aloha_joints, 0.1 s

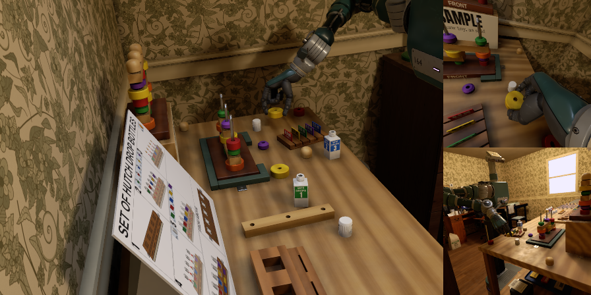R joints 70 94 -97 139 26 -49 109, 412 -273 58, 21 34 -91, 87 -50 2, 26, tips 15 17 124, 15 74 125, 7 43 69, -10 40 61, -21 40 55. Torso joints 698. Base. Camera 712 920 572, -9 -89 -45, -98 15 -10
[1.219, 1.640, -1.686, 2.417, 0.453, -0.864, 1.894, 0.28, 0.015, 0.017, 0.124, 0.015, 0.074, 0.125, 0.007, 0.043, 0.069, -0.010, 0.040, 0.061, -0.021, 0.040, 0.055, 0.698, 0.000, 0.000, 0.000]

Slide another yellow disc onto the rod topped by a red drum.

[1.302, 1.475, -1.597, 2.454, 0.578, -1.106, 1.930, 0.12, 0.016, 0.030, 0.122, 0.016, 0.062, 0.123, 0.007, 0.043, 0.066, -0.010, 0.040, 0.059, -0.021, 0.040, 0.054, 0.698, 0.000, 0.000, 0.000]
